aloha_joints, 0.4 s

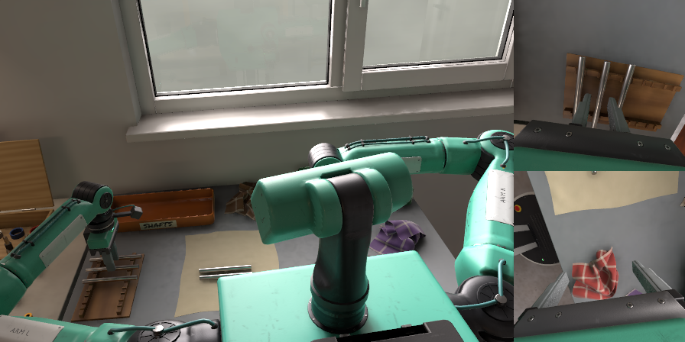R joints 105 35 -92 120 104 -89 -2, 457 -98 134, -1 0 -100, 100 -7 -1, 110. L joints 73 68 -69 100 85 -97 -63, 562 441 48, 0 0 -100, -100 8 0, 29. Torso joints 477. Base. Camera -327 147 829, 85 -10 -52, -14 -99 -4
[1.281, 1.183, -1.197, 1.752, 1.481, -1.686, -1.107, 0.26, 1.829, 0.619, -1.611, 2.090, 1.811, -1.562, -0.037, 1.00, 0.477, 0.000, 0.000, 0.000]

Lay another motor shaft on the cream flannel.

[1.283, 1.191, -1.247, 1.750, 1.473, -1.636, -1.111, 0.26, 1.829, 0.618, -1.611, 2.089, 1.812, -1.562, -0.038, 1.00, 0.477, 0.000, 0.000, 0.000]
